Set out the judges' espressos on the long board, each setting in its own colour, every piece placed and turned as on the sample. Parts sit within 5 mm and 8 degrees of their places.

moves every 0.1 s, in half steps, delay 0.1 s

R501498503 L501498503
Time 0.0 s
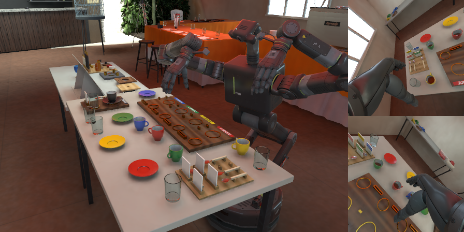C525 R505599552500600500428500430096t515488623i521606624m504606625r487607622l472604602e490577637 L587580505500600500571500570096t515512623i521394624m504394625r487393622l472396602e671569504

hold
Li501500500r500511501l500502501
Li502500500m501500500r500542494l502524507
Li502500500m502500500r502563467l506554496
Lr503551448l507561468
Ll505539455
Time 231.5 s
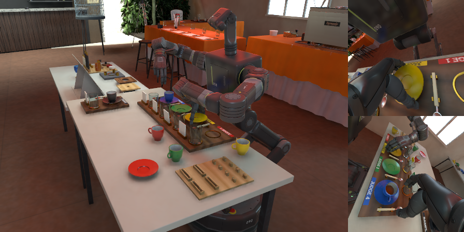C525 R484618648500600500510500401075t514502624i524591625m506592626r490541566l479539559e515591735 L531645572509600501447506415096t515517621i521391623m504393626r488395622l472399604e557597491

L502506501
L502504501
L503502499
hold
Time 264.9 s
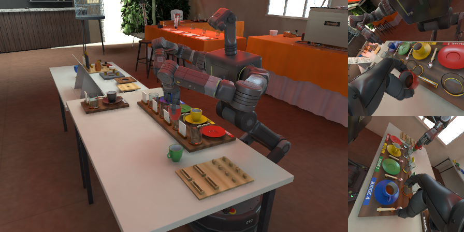C525 R484617648500600500510500401075t514502624i524591625m506592626r490541566l479539559e515591735 L505617535499600500485500401050t515487625i524422625m506422625r490457556l478458551e566584486

L614508508500530500500
L612516507501530498500
L610522506501530498500e568514483
L605534507501530498500e566514486
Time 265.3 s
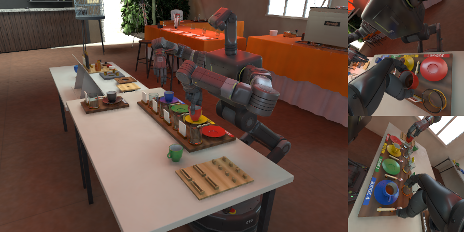C525 R484617648500600500510500401075t514502624i524591625m506592626r490541566l479539559e515591735 L528619537499600500463499407050t515487625i524422625m506422625r490457556l478458551e580586481

L596542507501528498500e560518490
L573550506501520498500e548522494
L548552505501512498500e534520497
L525544502501506498500e520514499
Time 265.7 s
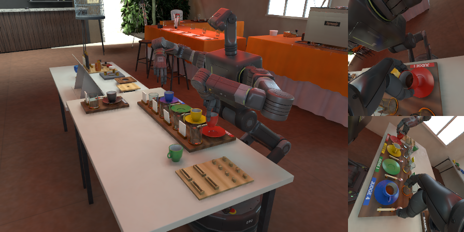C525 R484617648500600500510500401075t514502624i524591625m506592626r490541566l479539559e515592735 L546629538499600500448499415050t515487625i524422625m506422625r490457556l478458551e593589479

L509528499
L503514499
L500504500
hold
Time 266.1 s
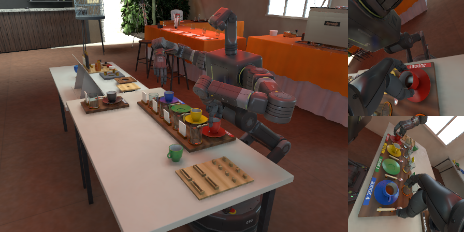C525 R484617648500600500510500401075t514502624i524591625m506592626r490541566l479539559e515591735 L548634538500600500446500416050t515487625i524422625m506422625r490457556l478458551e596592479

hold
hold
hold
hold
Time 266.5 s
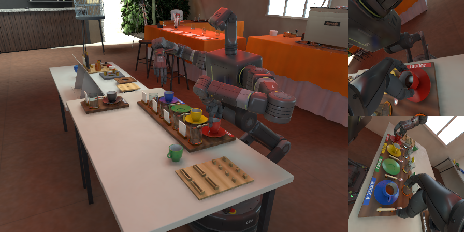C525 R484617648500600500510500401075t514502624i524591625m506592626r490541566l479539559e515591735 L548634538500600500447500416050t515487625i524422625m506422625r490457556l478458551e596592479

L498498499
hold
hold
hold
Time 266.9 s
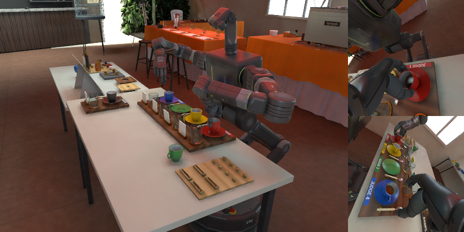C525 R484617648500600500510500401075t514502624i524591625m506592626r490541566l479539559e515591735 L548634538500600500447500415050t515487625i524422625m506422625r490457556l478458551e595592479

L500502500
L502504501
L502506501502502501500
L502506501
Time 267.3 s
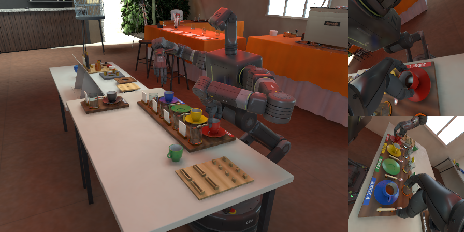C525 R484617648500600500510500401075t514502624i524591625m506592626r490541566l479539559e515591735 L548635538500600500446500416050t515487625i524422625m506422625r490457556l478458551e595592479

L501506498
L501504498
L500504500
L500504500
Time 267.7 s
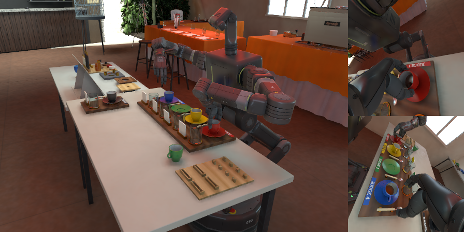C525 R484617648500600500510500401075t514502624i524591625m506592626r490541566l479539559e515591735 L548637538499600501446501416050t515487625i524422625m506422625r490457556l478458551e596593479

hold
hold
Lt501491499i500505500m499505499
Lt500497500i500502500m500502500
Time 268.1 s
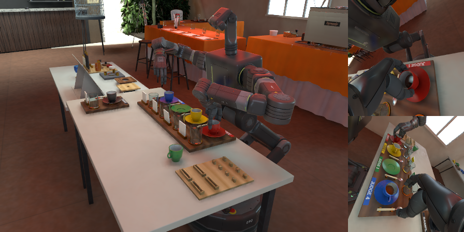C525 R484617648500600500510500401075t514502624i524591625m506592626r490541566l479539559e515591735 L547637538499600501446501416050t515487625i524422625m506422625r490457556l478458551e595593479

Lt500501500i500499500m500499500
L501496498t500501500i500499500
L501490498t500502500i500498500m500498500
L500478500t500502500i500498500m500498500
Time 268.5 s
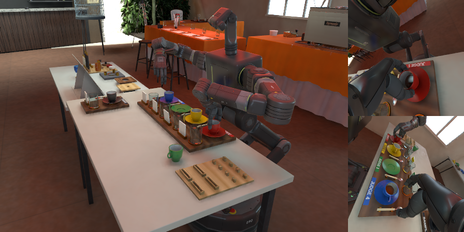C525 R484617648500600500510500401075t514502624i524591625m506592626r490541566l479539559e515591735 L548637538499600501446501416053t515489625i524420625m506421626r490457556l478458551e595593479

L500462500t500505500i500495500m500493500r500501501l500501501
L496448494499496502500t500509500i500490500m500488500r500501502
L482450480500486500500i500490500r500502506l500501504
L468458463500474500500r500501504l501501503
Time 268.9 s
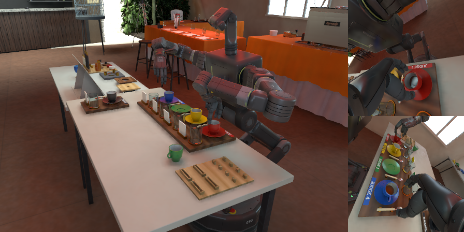C525 R484617648500600500510500401075t514502624i524591625m506592626r490541566l479539559e515591735 L547630538499600501447500415065t515494625i524414626m506414626r490458557l478459551e595591479

L454470449500462500500r500502507l501501506
L447480439500452500500r500501505e515488500
L442488435500446500500l500501504
L439490434498444499500l500500502
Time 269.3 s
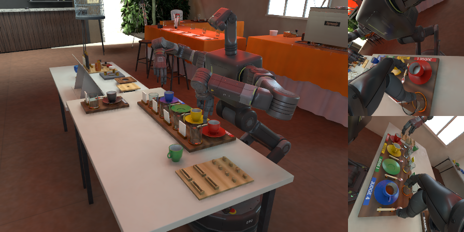C525 R484617648500600500510500401075t514502624i524591625m506592626r490541566l479539559e515591735 L536623526499600501475501403076t515499625i524408625m506408626r491460565l479461558e597588479

L438494431498444499500r500500501
L438498431500444500500
L439502432499444502500
L439506434499444502500e496496500
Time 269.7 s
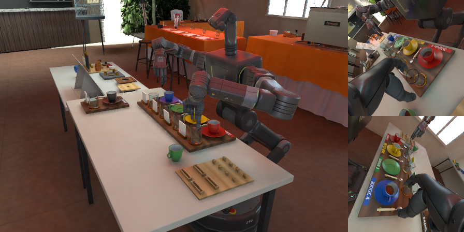C525 R484617648500600500510500401075t514502624i524591625m506592626r490541566l479539559e515591735 L523622511500600501517501401076t515499625i524408625m506408626r490460566l479461559e598588479

L439510434499444502500e496494500
L440514436500444500500
L446522443498448499500
L455532451497456501500
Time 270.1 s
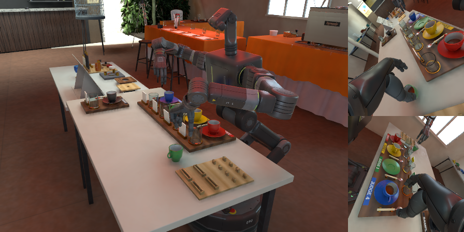C525 R484617648500600500510500401075t514502624i524591625m506592626r490541566l479539559e515591735 L510625498500600501555501416076t515499625i524408625m506408626r490460566l479461559e596588479

L467540465499466502500
L479542478499478502500
L489536489
L497524497
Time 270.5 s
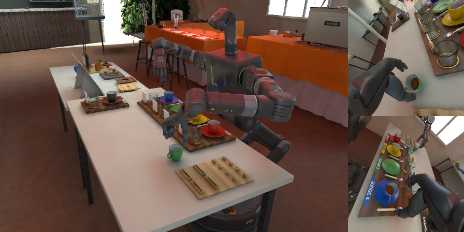C525 R484617648500600500510500401075t514502624i524591625m506592626r490541566l479539559e515591735 L504633490500600500572500431076t515499625i524408625m506408626r490460566l479461559e595590479

L500512500
L501504503500500500500
hold
hold
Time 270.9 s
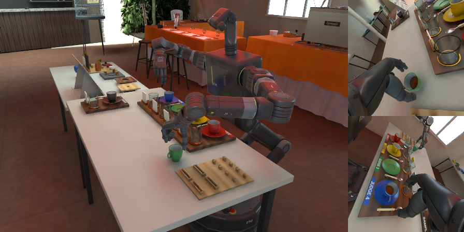C525 R484617648500600500510500401075t514502624i524591625m506592626r490541566l479539559e515591735 L503636490500600500572500431076t515499625i524408625m506408626r490460566l479461559e595592479

hold
L502508501t500496500i500505500m500505500
L504520500
L504528500t500496500i500505500m500505500
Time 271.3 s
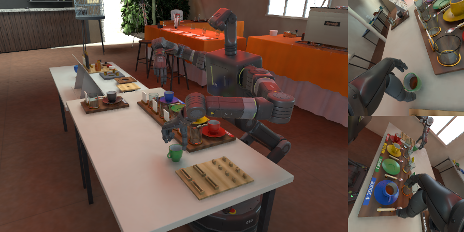C525 R484617648500600500510500401075t514502624i524591625m506592626r490541566l479539559e515591735 L503636490500600500572500431074t515498625i524409625m506409626r490460566l479461559e595592479

L502528501t500496500i500505500m500505500
L500524500t500496500i500505500m500505500
L500516500t500496500i500505500m500505500
L502508501t500496500i500505500m500505500
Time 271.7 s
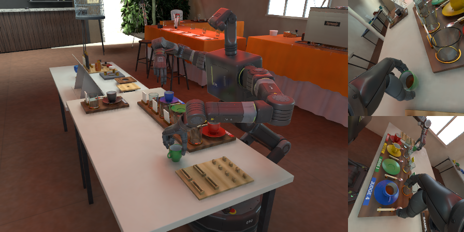C525 R484617648500600500510500401075t514502624i524591625m506592626r490541566l479539559e515591735 L504643490500600500572500431062t515493625i524416625m506416626r490460566l479461559e595594479

L502502501t500496500i500505500m500506500
Lt500496500i500505500m500506500
Lt500496500i500505500m500506500
Lt500501500i500502500m500500499
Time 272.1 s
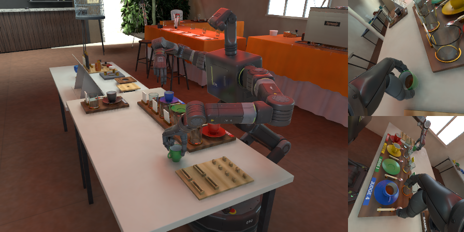C525 R484617648500600500510500401075t514502624i524591625m506592626r490541566l479539559e515591735 L504644490500600500572500431053t515489625i524422625m506422626r490460566l479461559e595594479

Lt500495500m500502499
Lt500490499i499503499m500504498r500500498l500500498
Lt501486499i499504500m500506499r500500497
Lt501488499i499505499l501500497
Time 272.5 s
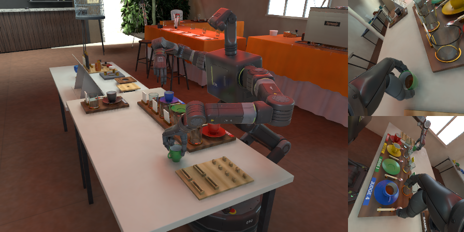C525 R484617648500600500510500401075t514502624i524591625m506592626r490541566l479539559e515591735 L504644490500600500572500431051t515488625i524423625m506422625r490460565l479461558e595594479

Lt501488499i500507499m500508499r500500497
Lr500500497l501499498
Ll500500498
Li499506499m500507498r500500497l500500498
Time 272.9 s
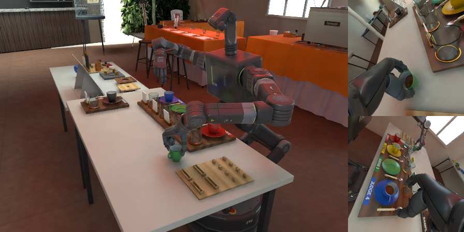C525 R484617648500600500510500401075t514502624i524591625m506592626r490541566l479539559e515591735 L504644490500600500572500431050t515488625i524424625m506423626r491460561l479460555e595594479

hold
L500492500t500488499r499500497l500499498e500490500
L502482501
L500464504
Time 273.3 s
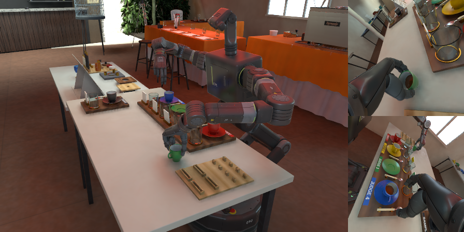C525 R484617648500600500510500401075t514502624i524591625m506592626r490541566l479539559e515591735 L504643490500600500572500431050t515488625i524424625m506423625r490460558l479460553e595594479

L502444510500504500500r500499499l500499498
L503428523500514500500
L505422541500526500500
L505428556500534500500i499505500m500506499r500498499
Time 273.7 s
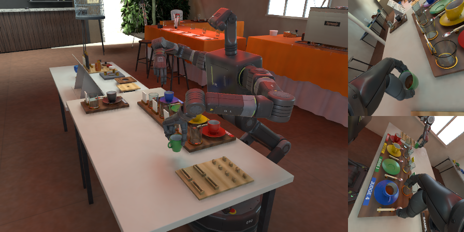C525 R484617648500600500510500401075t514502624i524591625m506592626r490541566l479539559e515591735 L504633492500600500569500428050t515488625i524424625m506423625r490459557l478459551e595591479

L506436565500536500500e471476503
L507450572500538500500e468478504
L507460578500540500500e465486505
L508466581500538500500e460488507
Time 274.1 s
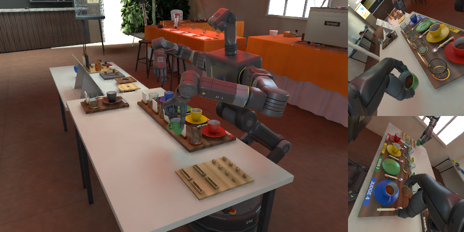C525 R484617648500600500510500401075t514502624i524591625m506592626r490541566l479539559e515592735 L505619508499600500545500411050t515488625i524424626m506423626r490458556l478458551e589586479

L507472583500538500500e455488510
L507478583500538500500e457490510
L508484586501538498500e452492512
L507486587501538498500e448492515
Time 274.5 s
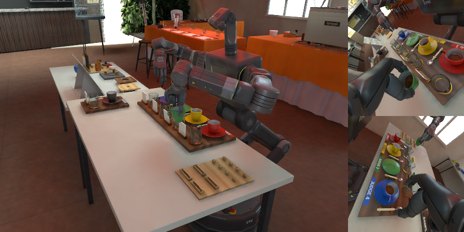C525 R484617648500600500510500401075t514502624i524591625m506592626r490541566l479539559e515591735 L506615523499600499521500402050t515488625i524424626m506423626r490458556l478458551e580584481

L508488586502538501500e445494518
L508490586502540501500e443492522
L510492586500540500500
L509494588500538500500
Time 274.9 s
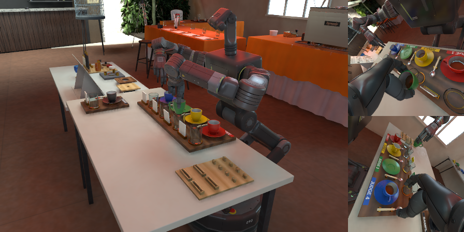C525 R484617648500600500510500401075t514502624i524591625m506592626r490541566l479539559e515591735 L507612544500600500489500401050t515488625i524424626m506423626r490458556l478458551e569582485

L509498588500538500500t499487499
L508500586502538501500
L508500586502538501500e434494544
L509502584500538500500e434492551
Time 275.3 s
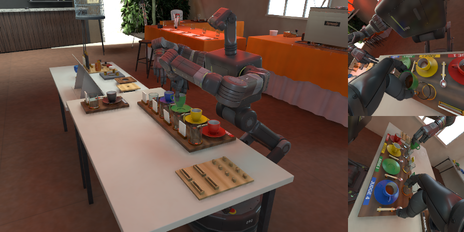C525 R484617648500600500510500401075t514502624i524591625m506592626r490541566l479539559e515591735 L509612563500600500461500408050t514488625i524424626m506423626r490458556l478458551e554582493

L508504586500538500500e433494557
L510508586502538501500e436500560
L511512584502538501500e438502565
L509516584500538500500
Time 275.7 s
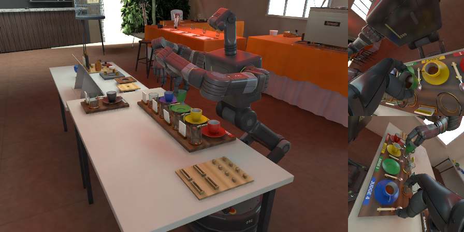C525 R484617648500600500510500401075t514502624i524591625m506592626r490541566l479539559e515591735 L510614579500600500440500420050t514488625i524424626m506423626r490458556l478458551e540581504

L508522581500538500500
L508532579500538500500
L508544575502536501500t501488499
L507554561502528501500e467522564
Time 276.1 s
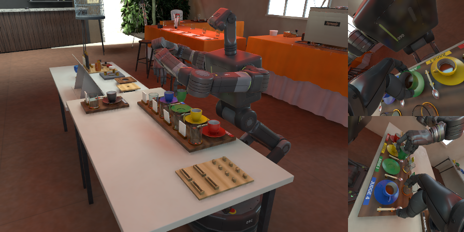C525 R484617648500600500510500401075t514502624i524591625m506592626r490541566l479539559e515591735 L511620599500600500418500443050t514488625i524424626m506423626r490458556l478458551e528583521

L507560542502518501500e480508544
L504554521500510500500e489498526
L501536507500504500500
L502518501
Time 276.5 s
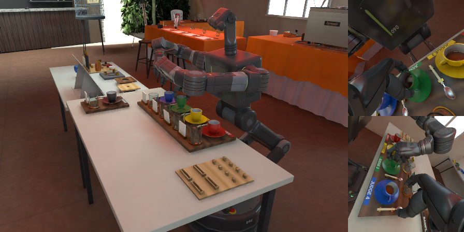C525 R484617648500600500510500401075t514502624i524591625m506592626r490541566l479539559e515591735 L512632607501600500411501454050t514488625i524424626m506423626r490458556l478458551e523586530

hold
L503500499
L503498499
hold
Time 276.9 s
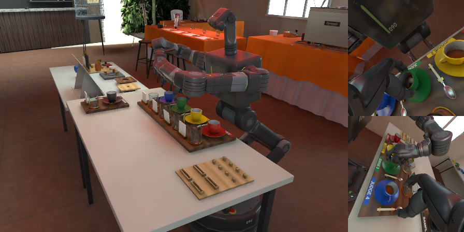C525 R484617648500600500511500401075t514502624i524591625m506592626r490541566l479539559e515591735 L512634607500600501411501454050t514488625i524424626m506423626r490458556l478458551e523587531

Lt502487499
hold
hold
hold
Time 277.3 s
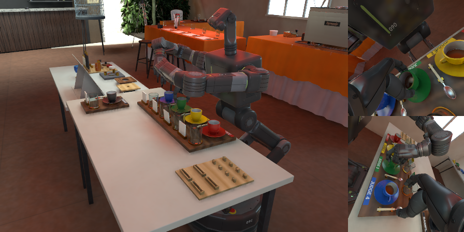C525 R484617648500600500510500401075t514502624i524591625m506592626r490541566l479539559e515591735 L512634607500600501411501454050t515488625i524423626m506423626r490458556l478458551e523587531

hold
L504496500
hold
hold
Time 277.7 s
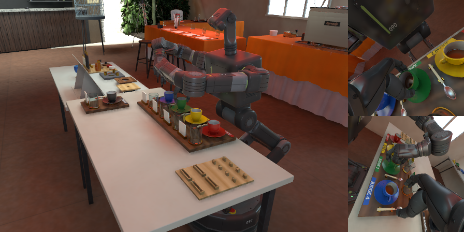C525 R484617648500600500510500401075t514502624i524591625m506592626r490541566l479539559e515591735 L512634607500600501411501454050t516488625i524423626m506423626r490458556l478458551e523587531

hold
L501500498
L503504497502502501500
L503506497
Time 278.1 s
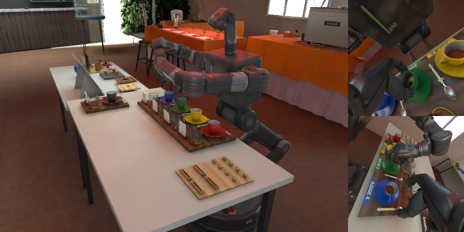C525 R484617648500600500510500401075t514502624i524591625m506592626r490541566l479539559e515591735 L512634607500600501411501454050t516488625i524423626m506423626r490458556l478458551e523587531

L503506499
L502506501t500488499
L502506501
L503504499
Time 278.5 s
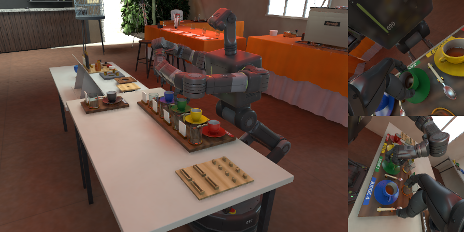C525 R484617648500600500510500401075t514502624i524591625m506592626r490541566l479539559e515591735 L512636607500600501411501455050t515488625i524423626m506423626r490458556l478458551e523589530

L503502499
L503502499
hold
hold
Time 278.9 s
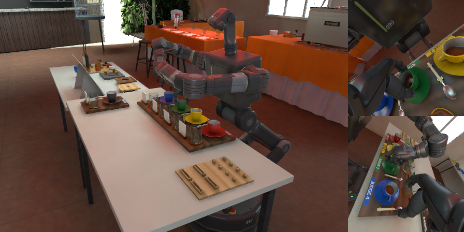C525 R484617648500600500510500401075t514502624i524591625m506592626r490541566l479539559e515591735 L512637607500600501411501455050t515488625i524423626m506423626r490458556l478458551e523589530

R503490499 Lt500491499i500504499m500505499
R503480499 L503496499t500497500i500502500m500502500
R503464499 Lt500501500i500499500m500499500
R503452499 L503494499t500501500i500498500
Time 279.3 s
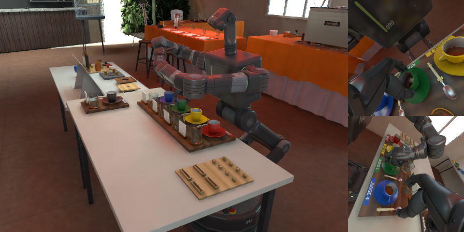C525 R484615648500600500511500401075t514502624i524591625m506592626r490541566l479539559e514591735 L512637607500600501411501455051t515489625i524423626m506423626r490458556l478458551e523589530

R503446499 L501486498t500502500i500498500m500498500
R503448499 L501476498t500502500i500497500m500497500
R503458499 L503460499499494502500t500505500i500493500m500493500r500501501l500501501e501476498
R503474499 L503452499499486502500t500509500i500488500m500488500r500503503e506466492
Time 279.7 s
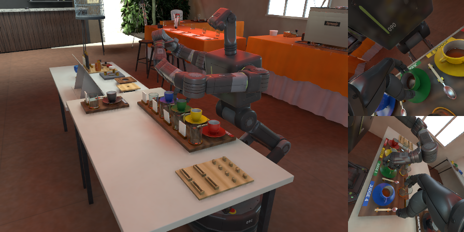C525 R484606648500600500510500401075t514502624i524591625m506592626r490541566l479539559e511590733 L512635607500600502411501455056t515491625i524421626m506420626r490458556l478458551e523588530

R503488499 L503456497500476500500t500513500i500485500m500485500r500502506l501502505e510472480
R503494499 L503468497500466500500i500488499m500488499e513482475
L502478494500462500500t500504499l500501503e517482468
R503498499499500502500 L502480494500462500500r500500502l500500502
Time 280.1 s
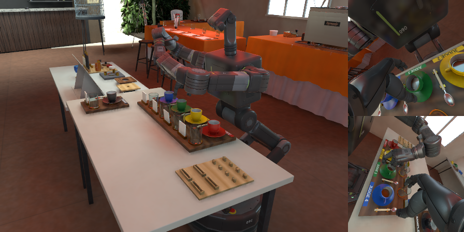C525 R484602648500600500510500401075t514502624i524591625m506592626r490541566l479539559e509589732 L512626607499600501420500440084t515504625i524405626m506405626r490460561l479461555e525583526

L502480494500462500500t500499500r500500502
R503498499 L502480494500462500500r500500502l501500502
L500480494502460501500r500500502
L501480492502460501500r500500502l500500502e523476471
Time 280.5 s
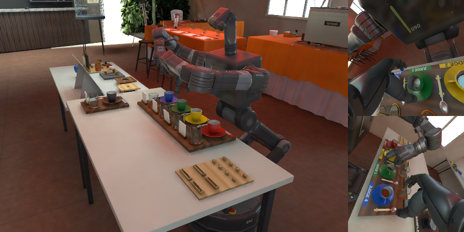C525 R484602648500600500510500401075t514502624i524591625m506592626r490541566l479539559e509589732 L512622606499600500443500418087t515504624i524402625m506402625r490460564l479461557e529579519

R503498499 L501480492500462500500l500500502e525470471
L503480493500462500500e525468476
L503482493500462500500
L502482490500462500500
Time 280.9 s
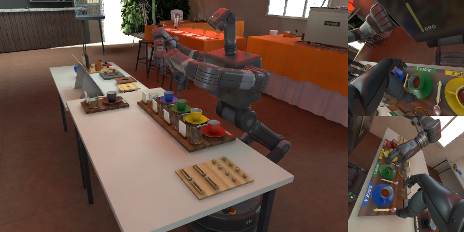C525 R484602648500600500510500401075t514502624i524591625m506592626r490541566l479539559e509589732 L512619604499600500465500406086t515504625i524402625m506402625r490460566l479461559e535573513

L502482490500462500500
L502480490500460500500
L502482490500460500500e530458484
L502482490500462500500e534454486
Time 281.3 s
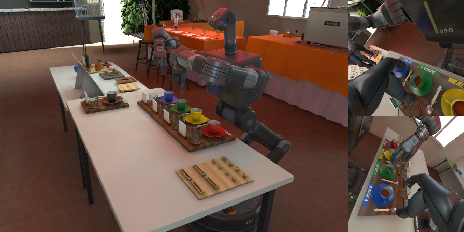C525 R484602648500600500510500401075t514502624i524591625m506592626r490541566l479539559e509589732 L512615602499600500497500400086t515504625i524402625m506402625r490460566l479461560e541567508

L502482490500462500500e534452490
L502482490500462500500
L501482487500462500500
L501482487500460500500
